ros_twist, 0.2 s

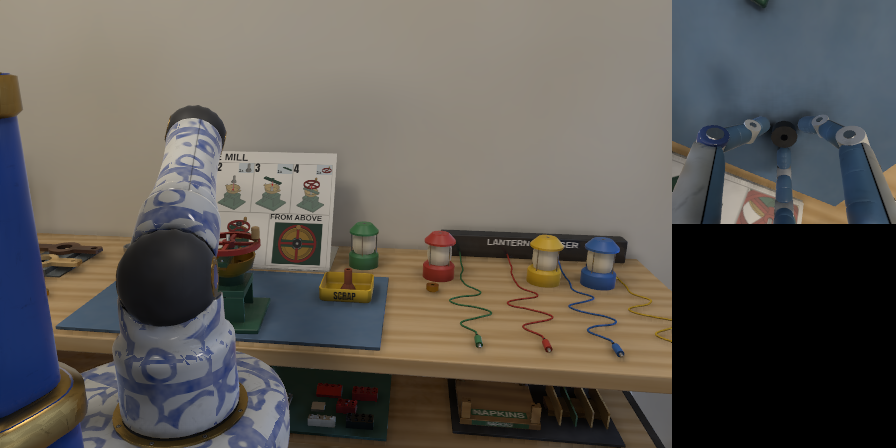R 521 420 27, -1 0 -100, -39 92 1, 38, tips 0 -27 146, 23 13 147, -23 14 147. Base. Camera -398 -445 503, 85 45 -28, 47 -88 0

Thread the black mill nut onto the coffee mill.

twist: {linear: {x: 0.000, y: 0.000, z: 0.000}, angular: {x: 0.00, y: 0.00, z: 0.00}}
gripper: {position: 0.028}
thumb: {thumb_x: 0.000, thumb_y: 0.024, thumb_z: -0.001}
index: {index_x: -0.019, index_y: -0.009, index_z: -0.002}
middle: {middle_x: 0.019, middle_y: -0.014, middle_z: -0.002}
cmd_vel: {linear: {x: 0.000, y: 0.000}, angular: {z: 0.00}}
